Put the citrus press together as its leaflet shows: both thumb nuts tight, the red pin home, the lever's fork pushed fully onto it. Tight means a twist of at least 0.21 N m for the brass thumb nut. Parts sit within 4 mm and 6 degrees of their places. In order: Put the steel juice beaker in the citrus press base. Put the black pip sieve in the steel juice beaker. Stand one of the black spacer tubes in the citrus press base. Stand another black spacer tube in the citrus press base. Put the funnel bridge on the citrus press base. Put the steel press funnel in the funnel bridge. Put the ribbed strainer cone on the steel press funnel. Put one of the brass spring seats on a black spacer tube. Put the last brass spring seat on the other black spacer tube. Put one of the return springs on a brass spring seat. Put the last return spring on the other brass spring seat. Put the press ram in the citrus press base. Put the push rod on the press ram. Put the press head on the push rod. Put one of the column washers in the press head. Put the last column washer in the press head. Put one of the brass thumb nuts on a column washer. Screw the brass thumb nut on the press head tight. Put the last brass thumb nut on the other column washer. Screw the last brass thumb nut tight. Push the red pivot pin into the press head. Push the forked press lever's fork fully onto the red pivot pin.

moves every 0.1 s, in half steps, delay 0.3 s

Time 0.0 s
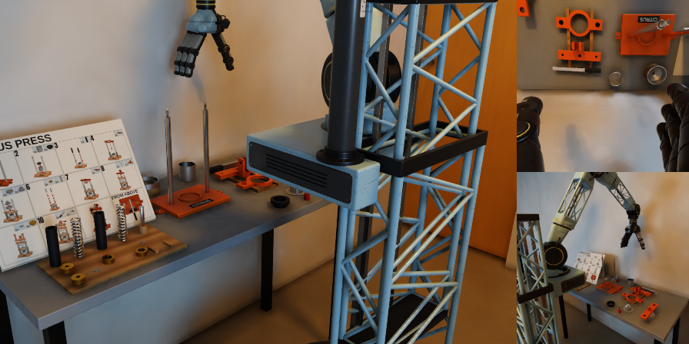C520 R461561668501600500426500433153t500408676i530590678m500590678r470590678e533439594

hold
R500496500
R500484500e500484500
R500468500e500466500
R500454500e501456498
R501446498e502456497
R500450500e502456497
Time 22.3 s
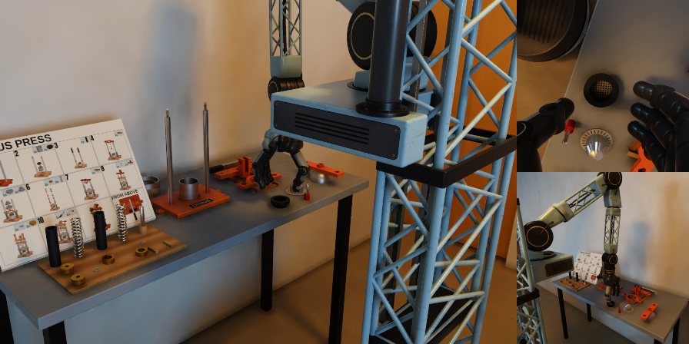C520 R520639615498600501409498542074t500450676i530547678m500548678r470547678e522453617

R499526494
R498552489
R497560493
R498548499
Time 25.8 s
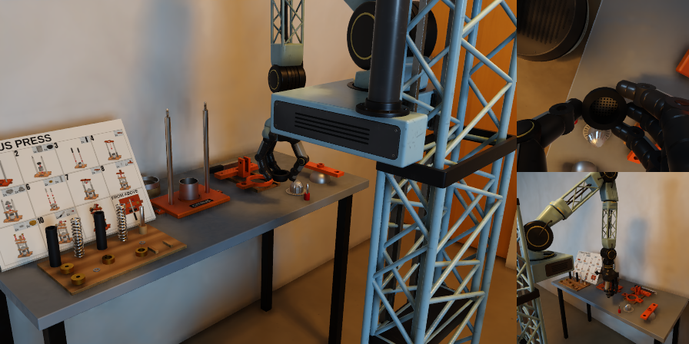C520 R519627613497600502409497542053t500463675i530525678m500539678r470523677e524444611

R497396500
R491396499e541428399
R483396500e538436397
R469398502e532446402
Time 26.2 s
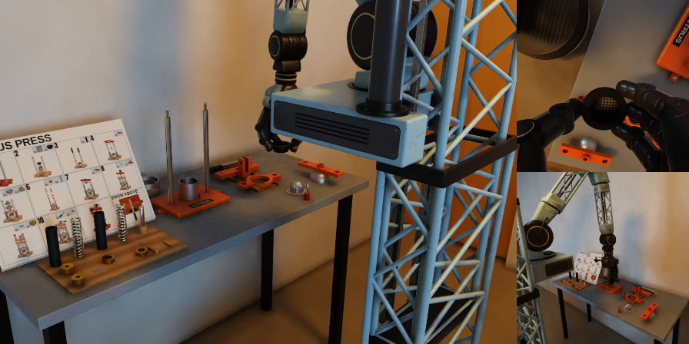C520 R519604613498600502409497542053t500463675i530525678m500539678r470523677e533424593

R456402503e526456410
R439412503e513470428
R422426505497498500500e500482448
R408444505e486494472
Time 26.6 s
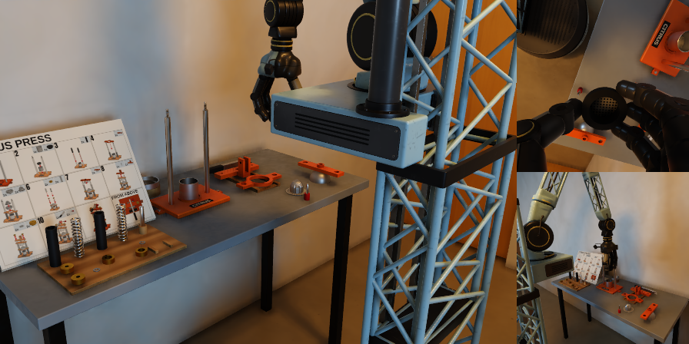C520 R515582614498600502409497542053t500463675i530525678m500539678r470523677e541410571

R399462506
R392480506
R389492506
R390502505
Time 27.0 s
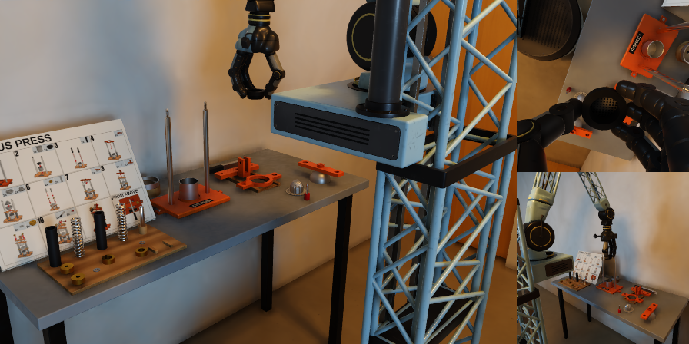C520 R498568614498600501409498541053t500463675i530525678m500539678r470523677e542405559

R392510506m500488498r500496500
R395524505
R398538505
R416558503
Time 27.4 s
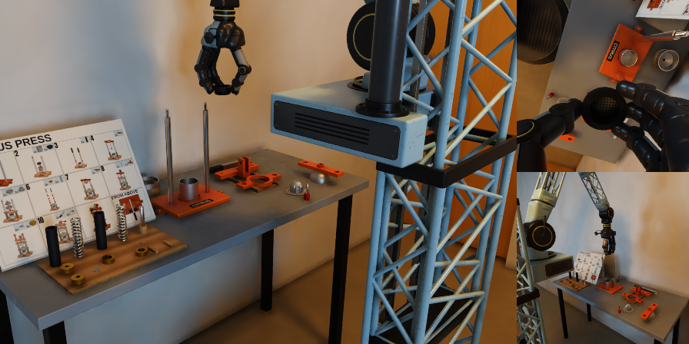C520 R474567616498600501409498541053t500463675i530525678m500539678r470523677e532409561

R436578503
R463594503
R484604501
R499606502
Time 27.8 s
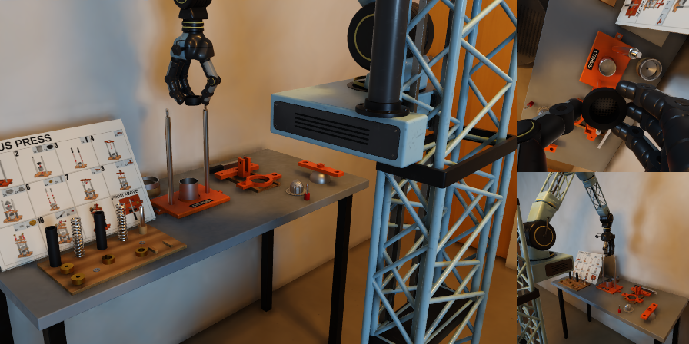C520 R454576617499600501409499541053t500463675i530525678m500539678r470523678e516417568

R503604500
R504600501
R503594500
R503588500
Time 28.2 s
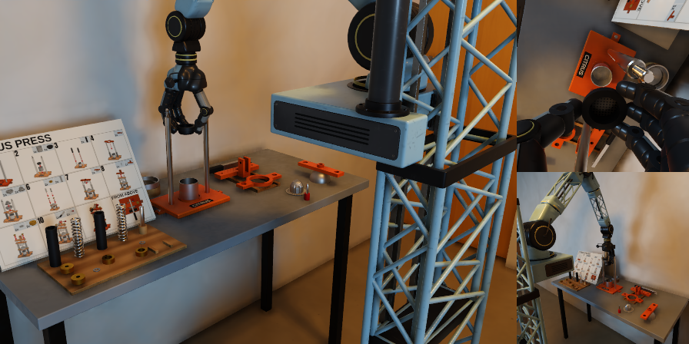C520 R451599617498600500409498541053t500463675i530525678m500539678r470523678e503430577

R502586501
R502580501
R502568501
R503542500
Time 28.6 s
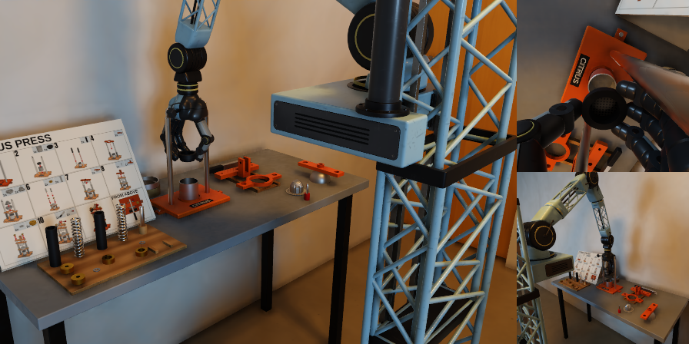C520 R451619617498600500409498541053t500463675i530525678m500539678r470523678e493443585

R501516498
hold
R500498500
hold
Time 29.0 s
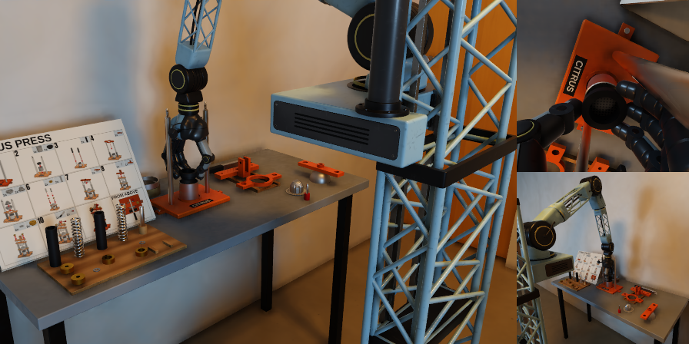C520 R451631617498600501409498541053t500463675i530525678m500539678r470523678e487454590

hold
R500514500
R500526500
R500526500
R500516500
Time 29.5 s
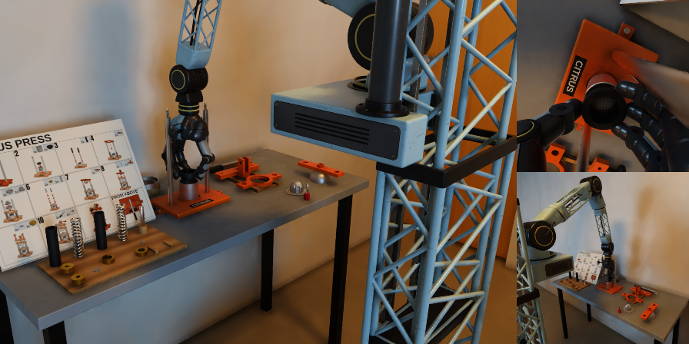C520 R451631617498600501409497541053t500463675i530525678m500539678r470523678e487454590

R501508498
hold
hold
hold
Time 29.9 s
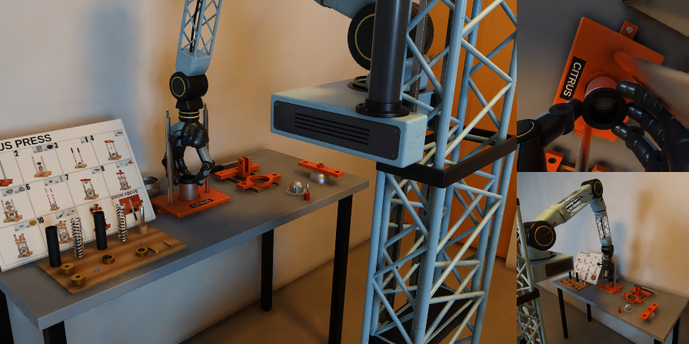C520 R451636617498600501409498541053t500463675i530525678m500539678r470523678e485458592

Rt500509499i500495499m500490498r500497499
Rt500503500i500498500m500497500r500499500
Rt500499500i500501500m500501500r500501500
hold
Ri500501500m500501500r500502500
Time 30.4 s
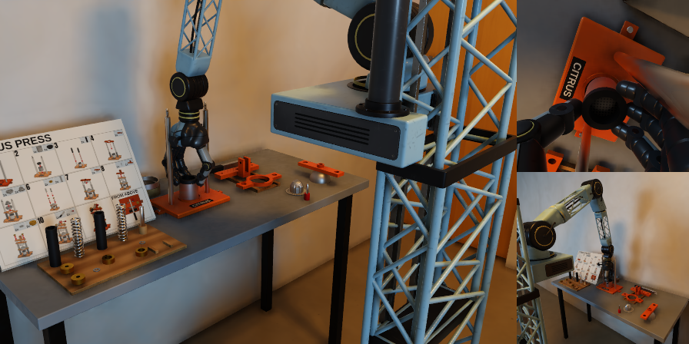C520 R451636617498600501409497541053t500463676i530525678m500539678r470523678e485458592

Rt500500499i500501500m500501500
Rt500497500i500503500m500503500r500504500
Rt500493500i500510500m500507500r500510500
Rt500489500i500517500m500509500r500516500
Rt500489500i500517500m500509500r500519500
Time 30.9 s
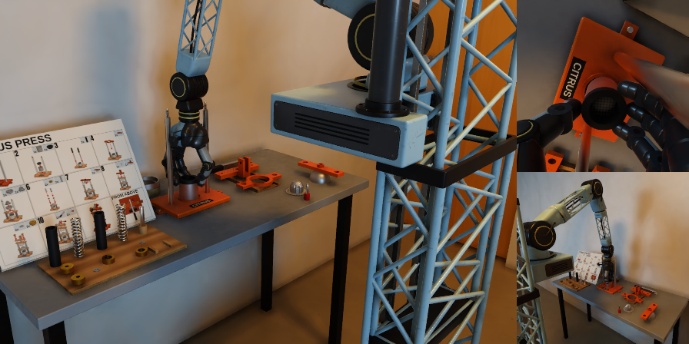C520 R451636617498600501409497541058t500461676i530527678m500541678r470525678e485458592

Rt500494500
Rt500498500m500502500
Rt500501500m500499500
Rm500498500r500501500
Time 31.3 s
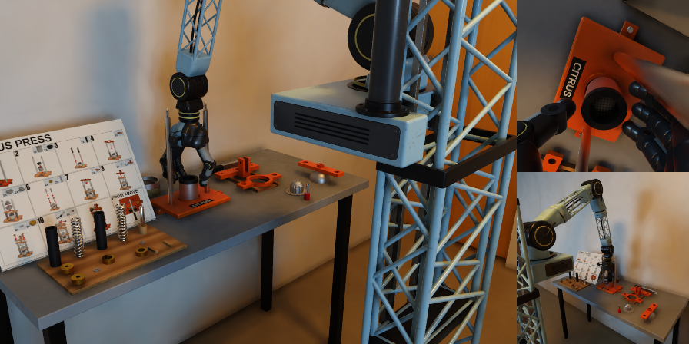C520 R451636617498600501409497541076t500451676i530543678m500550678r470542678e485458592

Rm500497500
Rm500497500
Rm500497500
R502494501t500502500i500498500m500499500r500498500
R502470501t500505500i500495500m500496500r500495500
R500440500t500509500i500491500m500493500r500491500
R501420498t500511500i500489500m500490500r500489500
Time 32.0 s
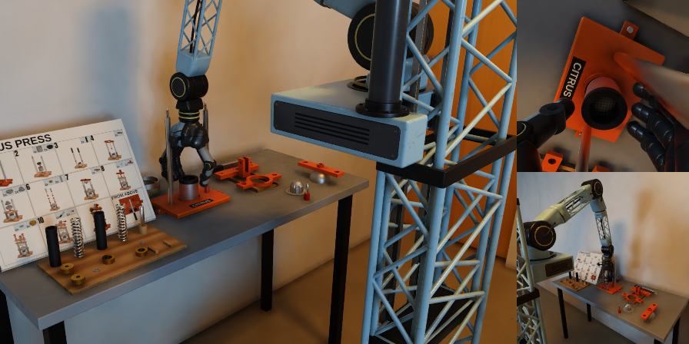C520 R451636617498600501409497541075t500451676i530546678m500548678r470546678e485458592

R501414498t500512500i500488500m500488500r500488500
R500412500t500511500i500495500m500488500r500495500
R500410500t500505500i500495500m500494500r500495500
R500408500t500504500i500497500m500495500r500497500
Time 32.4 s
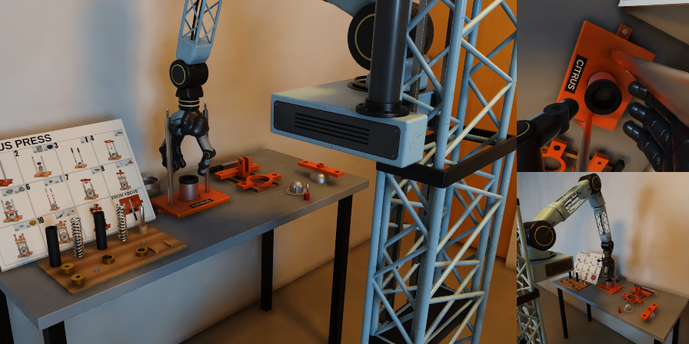C520 R451625617497600501409497541062t500457676i530539678m500542678r470539678e490449588

R500406500m500499500r500498500
R500400500t500507498i500496499m500496499r500496499
R498394499t500501500i500499500m500499500r500499500
R497390493m500499500
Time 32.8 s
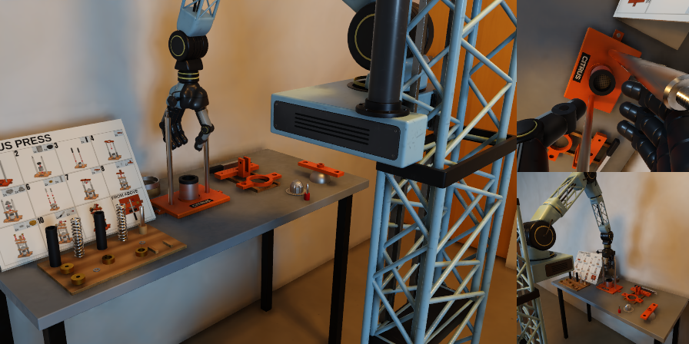C520 R451606617497600501409497541043t500466676i530531678m500532678r470531678e499435581

R493394483498502499500
R484410457498504499500
R473428431500506500500
R466454414500508500500
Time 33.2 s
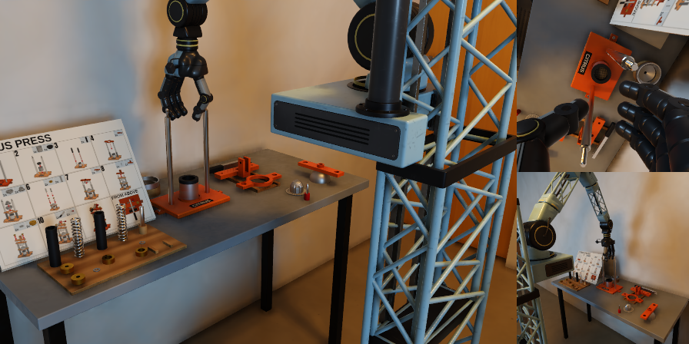C520 R451583616497600501409497541038t500469675i530529678m500530678r470529678e510422572

R463474401498508499500
R460490399498508499500
R458498398498510499500
R455502398500510500500
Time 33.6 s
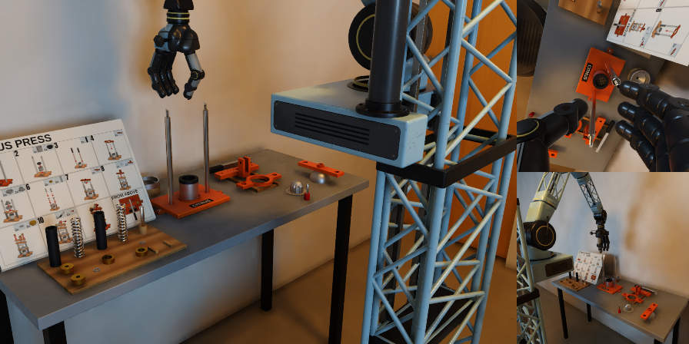C520 R446567603497600502411496545039t500468676i530529678m500530678r470530678e516414559

R453500402500508500500
R449500404499508502500
R442500406499508502500
R438500408500508500500
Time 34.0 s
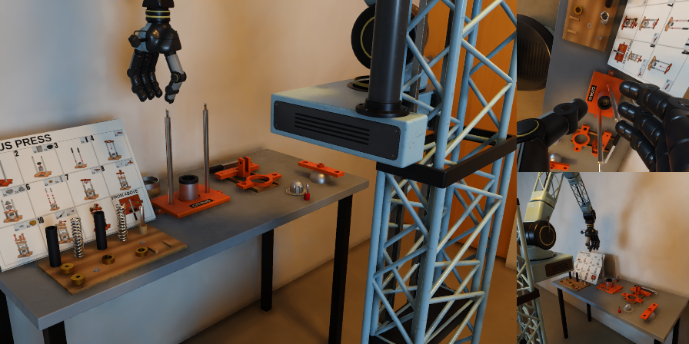C520 R437566582498600502414497551039t500468676i530529678m500530678r470530678e513413549

R436502411498510499500
R435514416499510502500
R436530421499508502500
R446556431499506502500
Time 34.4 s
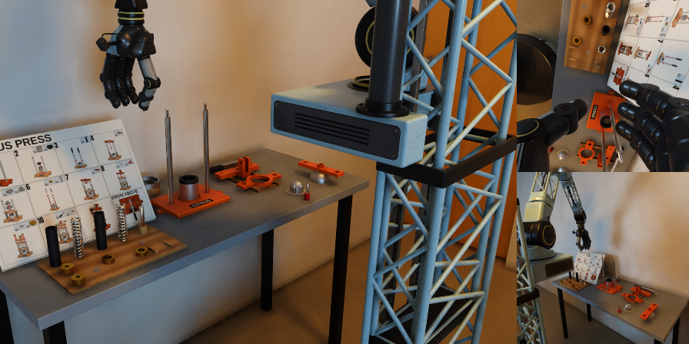C520 R425566562498600503418497557039t500468676i530529678m500530678r470530678e506415540

R457578447499506502500e432548471
R472596467e431554480
R486604482499502502500e434556492
R495608494e437558501
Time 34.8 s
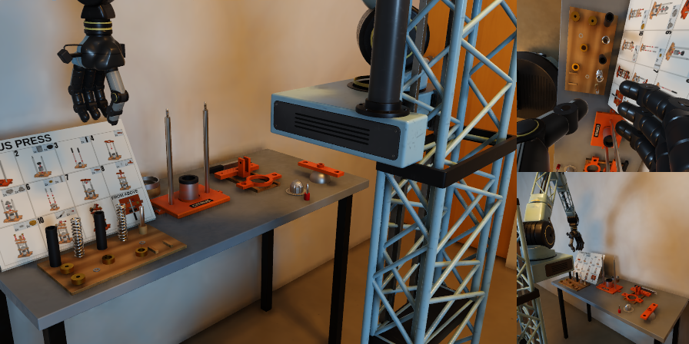C520 R411572545498600502422497562039t500468676i530529678m500530678r470530678e495421533

R500610500e440560504
R502610501502500501500e441564507
R502606501e445566507
R500590503e455558504
